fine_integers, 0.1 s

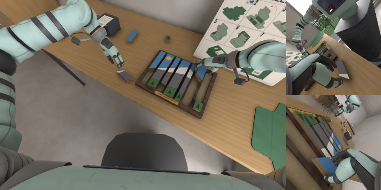R 509 -272 851, 20 -5 -98, 48 88 6, 33, tips 13 17 104, 20 62 105, 5 63 105. L 517 155 878, 0 0 -100, 48 88 0, 30, tips 13 -18 105, 20 -61 106, 5 -61 105. Base. Camera 192 3 1240, 41 3 -91, 5 -100 -1
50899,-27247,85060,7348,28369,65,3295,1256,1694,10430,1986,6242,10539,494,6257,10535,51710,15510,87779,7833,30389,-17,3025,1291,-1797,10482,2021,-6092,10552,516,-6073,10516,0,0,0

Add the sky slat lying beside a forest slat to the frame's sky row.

50915,-27320,84096,7327,28295,-22,1803,1340,3278,10045,1908,5414,10398,473,5537,10356,51716,15512,87778,7835,30392,-15,2974,1287,-1802,10499,1943,-6048,10571,516,-6021,10562,3,19,4
